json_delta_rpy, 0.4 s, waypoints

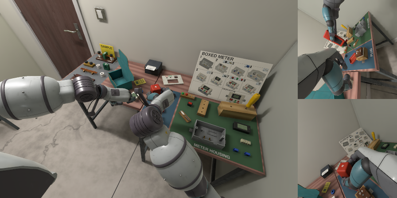R 556 87 253, 71 46 -53, 54 -84 -1, 36, tips 22 29 153, 29 85 154, 6 85 153. L 541 257 152, 41 6 -91, -40 91 -12, 8, tips 24 -38 133, 26 -78 135, 9 -54 93. Camera 103 18 726, 64 15 -75, 22 -97 0

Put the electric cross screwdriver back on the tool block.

{"right": {"position": {"x": 1.6, "y": -64.6, "z": 58.4}, "rotation": {"roll": 0.3, "pitch": 2.2, "yaw": -7.2}, "grip": 0.17, "thumb": {"thumb_x": 3.2, "thumb_y": 29.7, "thumb_z": -8.8}, "index": {"index_x": 0.0, "index_y": -19.1, "index_z": -5.8}, "middle": {"middle_x": 0.3, "middle_y": -9.2, "middle_z": -3.6}}, "left": {"position": {"x": -0.3, "y": -0.1, "z": -0.3}, "thumb": {"thumb_x": 0.1, "thumb_y": 0.6, "thumb_z": 0.0}, "index": {"index_x": 0.0, "index_y": 0.4, "index_z": -0.1}, "middle": {"middle_x": 0.0, "middle_y": 0.0, "middle_z": 0.1}}}
